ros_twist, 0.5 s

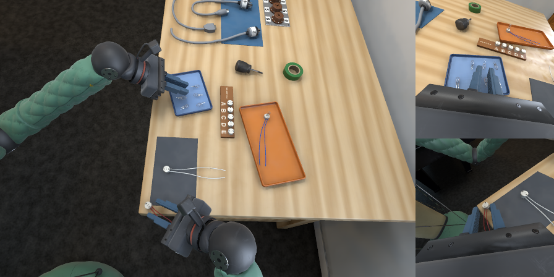R 557 37 35, -30 78 -55, 93 36 0, 26. L 818 268 44, 68 -51 -53, -60 -80 0, 14. Camera 546 -77 643, 33 27 -90, 75 -65 9

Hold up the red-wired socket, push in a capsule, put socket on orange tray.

right_twist: {linear: {x: -0.004, y: 0.006, z: -0.005}, angular: {x: 0.00, y: 0.00, z: -0.01}}
right_gripper: {position: 0.026}
left_twist: {linear: {x: 0.006, y: -0.004, z: -0.006}, angular: {x: 0.00, y: 0.00, z: 0.00}}
left_gripper: {position: 0.014}
